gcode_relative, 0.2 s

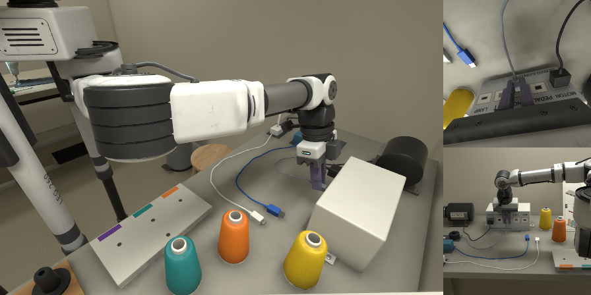R 744 -218 71, 17 -23 -96, 81 59 0, 13. Base. Camera 435 -561 436, 16 81 -56, 98 -18 1

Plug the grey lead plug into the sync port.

G91 G1 X2.2 Y-3.8 Z0.1 A0.0 B0.0 C0.0 S0.0
M100 (base) -0.3 0.2 0.0
